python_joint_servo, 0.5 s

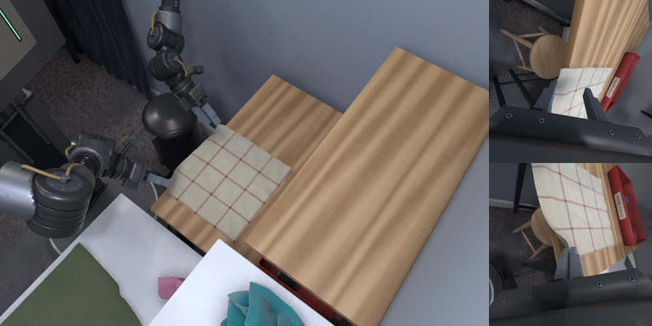R joints 72 -9 -134 104 -45 -76 -76, 425 47 833, 70 31 -65, 71 -14 69, 2. L joints 39 58 -99 121 22 -54 -22, 444 279 840, 68 -13 -72, 71 -14 69, 51. Torso joints 824. Base. Camera 858 -269 1842, -23 41 -88, 90 44 -3
right.servo_j([1.255, -0.158, -2.332, 1.814, -0.790, -1.328, -1.319])
right.gripper.move(0.002)
left.servo_j([0.684, 1.009, -1.732, 2.110, 0.378, -0.941, -0.389])
left.gripper.move(0.051)
torso.move(0.824)
base.move(0.000, 0.000, 0.000)

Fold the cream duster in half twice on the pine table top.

right.gripper.move(0.003)
left.servo_j([0.673, 0.979, -1.729, 2.014, 0.368, -0.876, -0.376])
left.gripper.move(0.054)
